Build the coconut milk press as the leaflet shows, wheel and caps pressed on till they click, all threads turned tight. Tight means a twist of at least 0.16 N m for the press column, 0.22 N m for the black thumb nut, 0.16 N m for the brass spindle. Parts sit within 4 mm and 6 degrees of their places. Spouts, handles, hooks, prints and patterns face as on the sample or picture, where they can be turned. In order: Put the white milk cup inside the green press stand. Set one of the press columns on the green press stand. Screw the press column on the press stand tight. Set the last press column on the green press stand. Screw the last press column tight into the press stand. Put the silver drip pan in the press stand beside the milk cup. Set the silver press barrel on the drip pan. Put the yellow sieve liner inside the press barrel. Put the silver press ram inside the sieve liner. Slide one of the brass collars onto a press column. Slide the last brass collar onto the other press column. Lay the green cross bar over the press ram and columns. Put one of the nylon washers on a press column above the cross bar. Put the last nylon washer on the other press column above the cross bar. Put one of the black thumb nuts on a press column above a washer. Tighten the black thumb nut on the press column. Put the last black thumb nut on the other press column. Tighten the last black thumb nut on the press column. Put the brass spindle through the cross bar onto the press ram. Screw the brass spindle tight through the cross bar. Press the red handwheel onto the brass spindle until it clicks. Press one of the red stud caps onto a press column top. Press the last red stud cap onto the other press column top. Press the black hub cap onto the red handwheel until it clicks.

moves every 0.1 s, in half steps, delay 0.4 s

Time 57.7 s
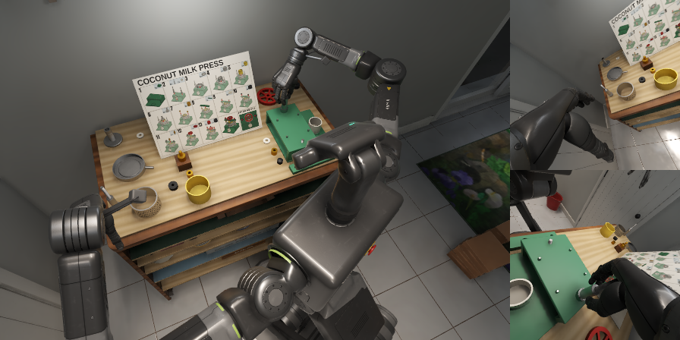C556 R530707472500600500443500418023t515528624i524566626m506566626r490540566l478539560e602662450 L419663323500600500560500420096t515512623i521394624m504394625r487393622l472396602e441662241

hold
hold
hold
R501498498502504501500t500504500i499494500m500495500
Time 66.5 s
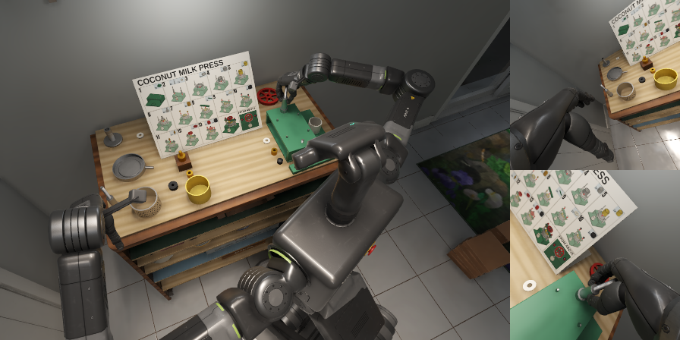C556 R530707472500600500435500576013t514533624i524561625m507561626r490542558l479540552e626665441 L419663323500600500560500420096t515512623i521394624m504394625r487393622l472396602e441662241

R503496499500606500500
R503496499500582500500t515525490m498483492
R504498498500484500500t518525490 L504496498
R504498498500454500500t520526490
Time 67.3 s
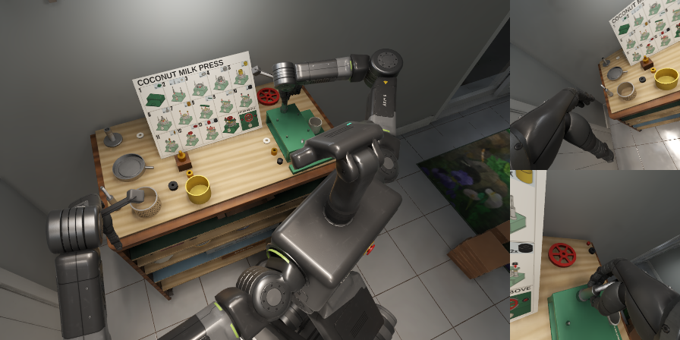C556 R530707472499600501531500595012t509534623i525559625m507561626r490543556l478542551e600653448 L418663323500600500560500420096t515512623i521394624m504394625r487393622l472396602e441662241

Rt505507498i499497499m499496498
R501496498t500499500i500501500m500501500
Ri500501500
Rt501498500i500502500m501502500
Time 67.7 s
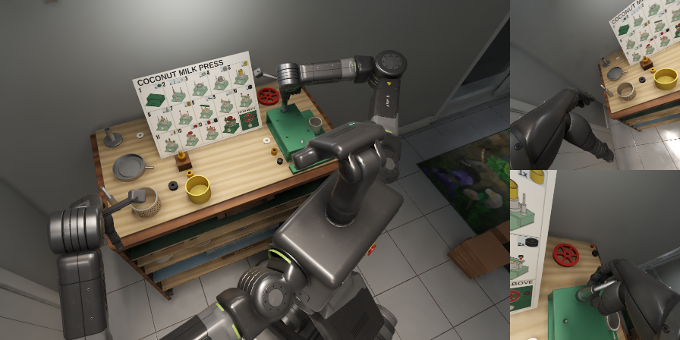C556 R530707472500600501528500596012t510533623i525559625m507561626r490543556l478542551e602654448 L419663322500600500560500420096t515512623i521394624m504394625r487393622l472396602e441662241

Rt501498500i500502500m501502500
R502496501t502494500i500505500m500505499r500499501l500499501
R502486501t503495500i499506499r500499502l501497503e499490497
R502474501t503496501i499505500r500499505l500499504e500484496
R500450500t503499501i499502500m499500500r500499504l500499504
R500428500r500499507l500500506
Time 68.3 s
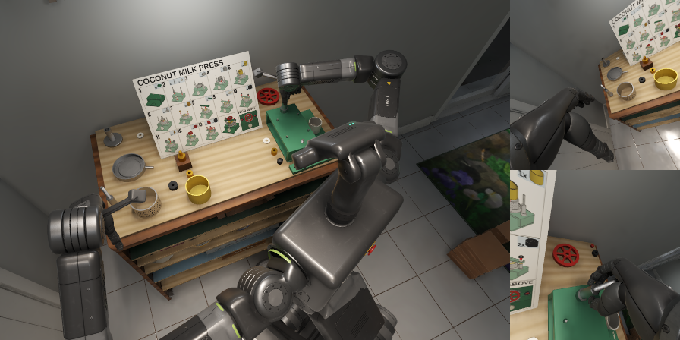C556 R530707472499600501529500596019t510530624i525563625m508565626r490543556l478542551e602654448 L419663322500600500560500420096t515512623i521394624m504394625r487393622l472396602e441662241

R500412500500496500500
R500414500500488500500t501500500r500499505
R501440498500466500500e525488489
R503474499500444500500l501500501e546510490
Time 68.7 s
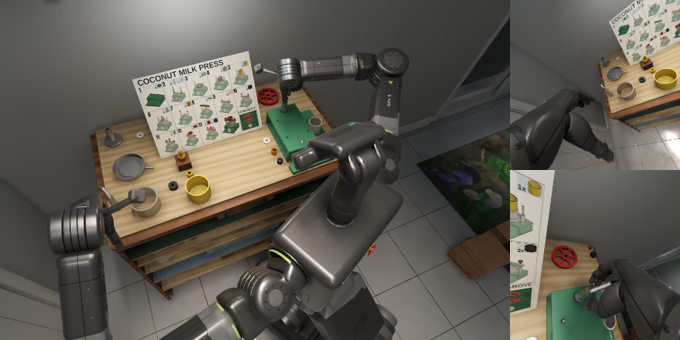C556 R530701472500600501529500596028t513526624i524568625m507569625r490541560l478540554e602651447 L419663322500600500560500420096t515512623i521394624m504394625r487393622l472396602e441662241

R503490502500432500500e555526491
R502494501500430500500e553528490
R502494501500430500500
R500494500500432500500
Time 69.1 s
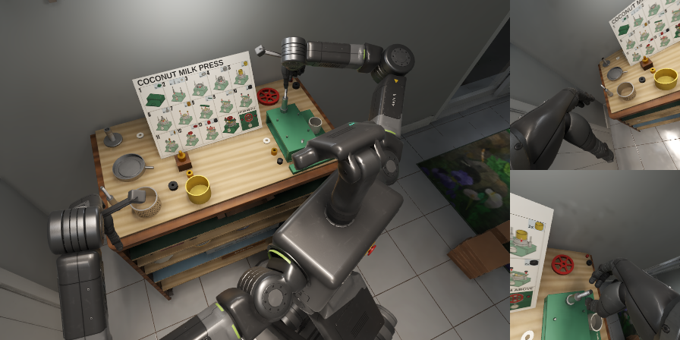C556 R530684472499600500517500599027t515526625i524568625m506568625r490540566l478539559e604647445 L419663322500600500560500420096t515512623i521394624m504394625r487393622l472396602e441662241

R500494500500438500500
R500492500500448500500
R500486500500466500500
R500482500500484500500
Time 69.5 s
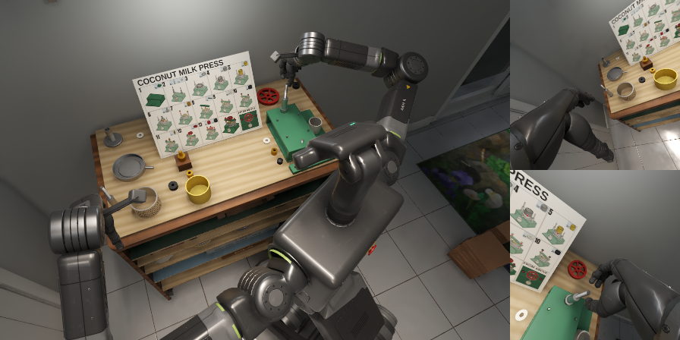C556 R530683472500600500466500594027t515526624i524568625m506568625r490540566l479539560e616653443 L419663322500600500560500420096t515512623i521394624m504394625r487393622l472396602e441662241

R500486500
L500500500
hold
hold
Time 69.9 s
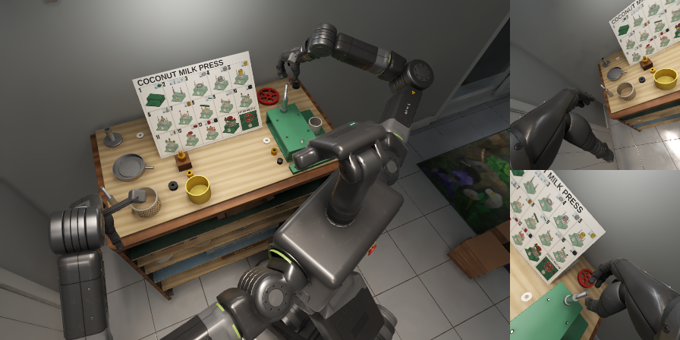C556 R530681472500600500434500575027t515526624i524568625m506568625r490540566l479539560e620657442 L419663322500600500560500420096t515512623i521394624m504394625r487393622l472396602e441662241

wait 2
B501503500
B505513501
B511527501
R489498496 B516540501
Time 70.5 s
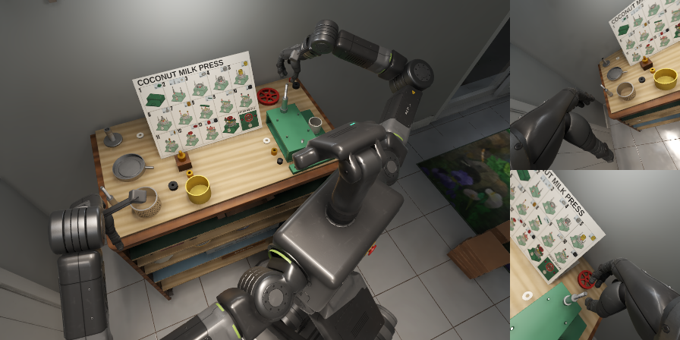C556 R530679472500600500433500574027t515526624i524568625m506568625r490540566l479539560e620656442 L419663322500600500560500420096t515512623i521394624m504394625r487393622l472396602e442662241

B520550501
B522554502
B521554502
L508494507 B520550502
